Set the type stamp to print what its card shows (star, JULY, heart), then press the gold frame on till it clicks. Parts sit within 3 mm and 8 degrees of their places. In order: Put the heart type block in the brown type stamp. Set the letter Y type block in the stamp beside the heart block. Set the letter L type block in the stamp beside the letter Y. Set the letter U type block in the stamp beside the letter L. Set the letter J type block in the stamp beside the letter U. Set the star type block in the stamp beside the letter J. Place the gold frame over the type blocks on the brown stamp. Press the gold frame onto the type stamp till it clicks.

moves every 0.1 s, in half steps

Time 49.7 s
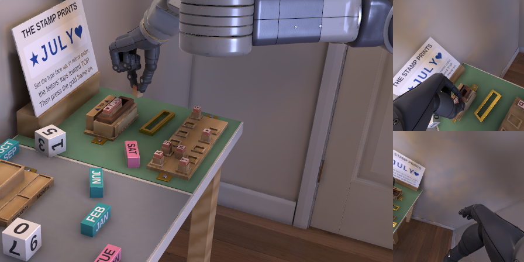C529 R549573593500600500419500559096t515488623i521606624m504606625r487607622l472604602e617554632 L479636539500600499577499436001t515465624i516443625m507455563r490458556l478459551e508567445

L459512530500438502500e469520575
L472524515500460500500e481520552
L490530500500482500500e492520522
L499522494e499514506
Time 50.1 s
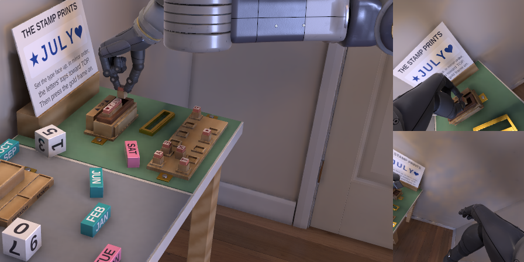C529 R549573593500600500419500559096t515488623i521606624m504606625r487607622l472604602e617554632 L472641543500600499593499464001t515465624i516443625m507455563r490458556l478459551e504571456

hold
hold
hold
hold
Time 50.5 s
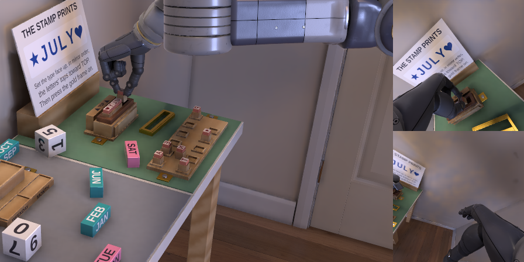C529 R549573593500600500419500559096t515488623i521606624m504606625r487607622l472604602e617554632 L472642542500600500593500464001t515465624i516443625m507455563r490458556l478459551e504571456

hold
hold
L499500496497488494500
L497502496493478487500
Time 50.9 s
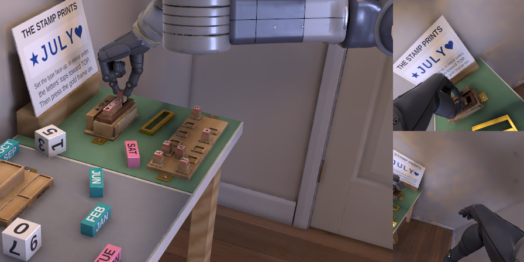C529 R549573593500600500419500559096t515488623i521606624m504606625r487607622l472604602e617554632 L472642542502600499594498467001t515465624i516443625m507455563r490458556l478459551e503571457

L496504499493484487500
L496506501496494489500
L498504500
L498502500
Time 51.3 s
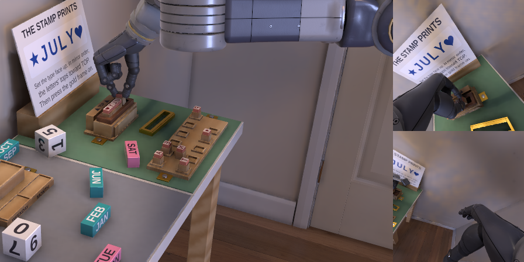C529 R549573593500600500419500559096t515488623i521606624m504606625r487607622l472604602e617554632 L471643542510599496596489474001t515465624i516443625m507455563r490458556l478459551e503572460

L498502500500500502500
L502502498501500508500
L505506495505500515500
L509510494508500519500e504508487
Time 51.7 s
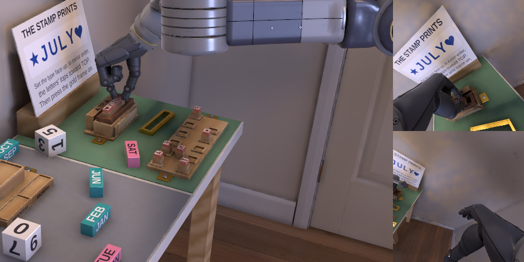C529 R549573593500600500419500559096t515488623i521606624m504606625r487607622l472604602e617554632 L471645542503600498597497474001t515465624i516443625m507455563r490458556l478459551e503573459

L507506497e502502489
L504502497503500504500
hold
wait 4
Lt503489496r500499499
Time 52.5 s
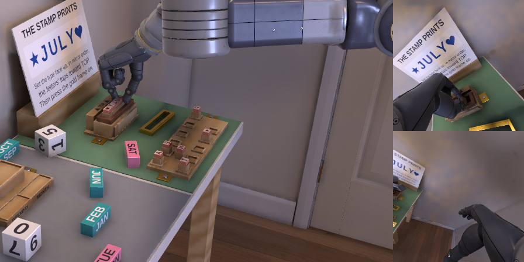C529 R549573593500600500419500559096t515488623i521606624m504606625r487607622l472604602e617554632 L471645541499600500597501474001t515465624i516443625m507455563r490458556l478459551e503573458

L502500498
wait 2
Lt501491498i501508498
Lt500497499i500503499
Lt500501500i500499500
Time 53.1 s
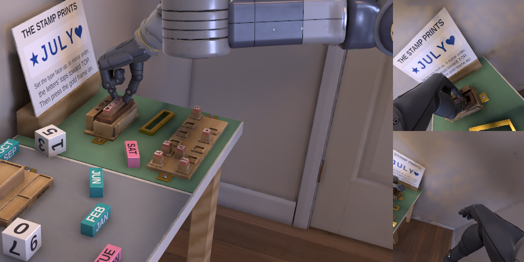C529 R549573593500600500419500559096t515488623i521606624m504606625r487607622l472604602e617554632 L471645541499600500597501474002t516466624i516442626m507455563r490457556l478459551e503573458

Lt500502500i500498500
Lt500503500i500497500
Lt500504500i499496500
hold
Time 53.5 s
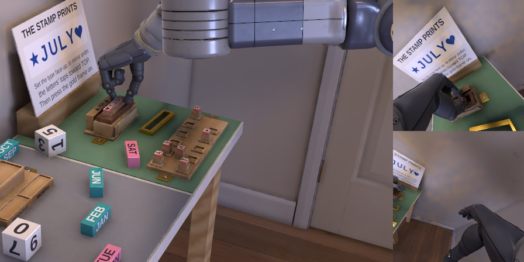C529 R549573593500600500419500559096t515488623i521606624m504606625r487607622l472604602e617554632 L471645541499600500597501474007t515469624i516439626m507455563r490457556l478459551e503574457

Lt500501500i499496500m500500502r500501502l500501502
Lm500501505r500502504
Lt499500500m500503506l500502505
L502494500t500501500m499501506r500501506
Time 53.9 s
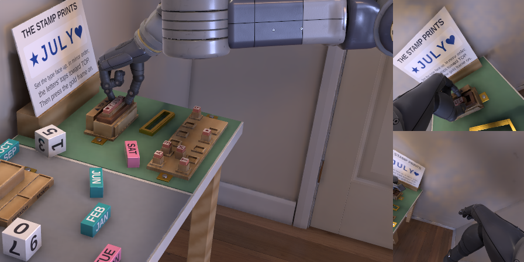C529 R549573593500600500419500559096t515488623i521606624m504606625r487607622l472604602e617554632 L471645541499600500597501474010t515470624i515435626m507456567r490459559l478460554e503574457

L506478499
L515462493500502500500m500499504r500500504l501500502
L545466481500504500500m500500502l501500502e506474480
L577480467500506500500m500500502r500500502e512482465
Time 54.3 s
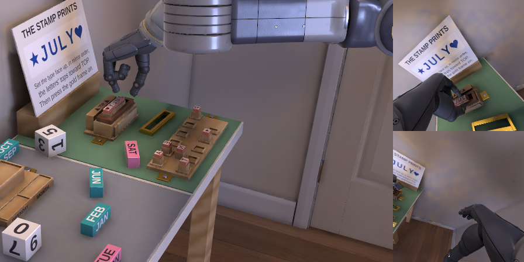C529 R549573593500600500419500559096t515488623i521606624m504606625r487607622l472604602e617554632 L476640539499600500596501473011t515471624i515435626m507457572r490459564l479461557e504570455

L594494460500506500500m500500502l500500502e513494463
L600504457500506498500e514498467
L600508457500508498500r500500501e514502469
L600508457500508498500e514510469
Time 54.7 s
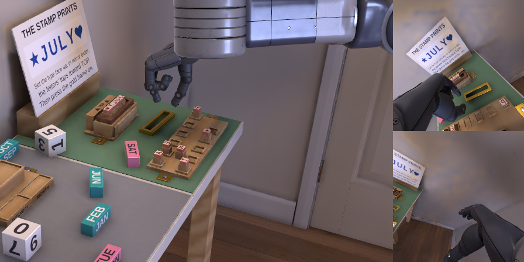C529 R549573593500600500419500559096t515488623i521606624m504606625r487607622l472604602e617554632 L497640530499600500595501468010t515471624i515435626m507457574r490459566l478461559e508569446

L596510459500506500500e508514478
L587518463500506500500e504514489
L557526477e501520496
L526532489498502498500
